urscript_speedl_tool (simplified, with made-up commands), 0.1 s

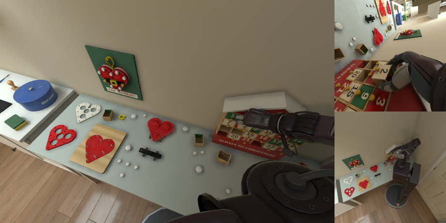R 306 482 325, 18 82 54, -94 -1 34, 50, tips 14 7 105, 20 70 105, 5 70 105, -8 34 47, -18 34 43. Base. Head -26 52. Camera 1521, 0 78 62, 100 0 0

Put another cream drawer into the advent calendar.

speedl(in_tool([0.044, -0.005, -0.031, 0.00, -0.10, 0.00]), a=5)
rq_move(61)
set_thumb([0.000, 0.000, 0.000])
set_index([0.000, 0.000, 0.000])
set_middle([0.000, 0.000, 0.000])
set_ring([-0.001, 0.003, 0.012])
set_little([0.005, -0.006, 0.017])
set_base([0.000, 0.000, 0.00])
set_head([0.00, 0.00])
